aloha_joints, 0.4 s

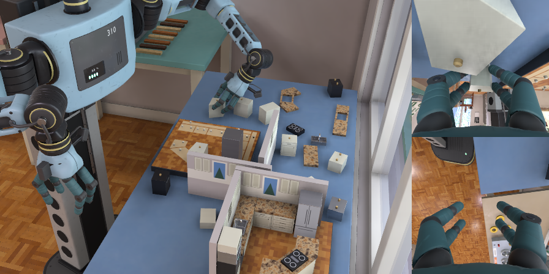R joints 87 96 -75 133 98 -98 28, 327 -350 227, 0 0 -100, 99 16 0, 56, tips 19 -36 131, 19 36 131, -19 36 131, -19 -36 131. L joints 68 88 -98 105 -75 86 -50, 248 388 41, -51 -27 -82, 47 -88 0, 26, tips 19 21 129, 19 -21 130, -19 -27 131, -19 28 131. Torso joints 704. Base. Camera 950 -786 894, -44 68 -59, 84 54 0
[1.179, 1.542, -1.716, 1.840, -1.302, 1.507, -0.868, 0.23, 0.019, 0.021, 0.129, 0.019, -0.021, 0.130, -0.019, -0.027, 0.131, -0.019, 0.028, 0.131, 1.510, 1.672, -1.305, 2.317, 1.717, -1.714, 0.492, 0.50, 0.019, -0.036, 0.131, 0.019, 0.036, 0.131, -0.019, 0.036, 0.131, -0.019, -0.036, 0.131, 0.704, 0.000, 0.000, 0.000]

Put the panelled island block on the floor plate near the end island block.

[1.248, 1.557, -1.628, 1.879, -1.258, 1.645, -0.803, 0.09, 0.019, 0.016, 0.128, 0.019, -0.009, 0.126, -0.019, -0.009, 0.126, -0.019, 0.009, 0.125, 1.510, 1.673, -1.305, 2.317, 1.717, -1.714, 0.491, 0.50, 0.019, -0.036, 0.131, 0.019, 0.036, 0.131, -0.019, 0.036, 0.131, -0.019, -0.037, 0.131, 0.704, 0.000, 0.000, 0.000]
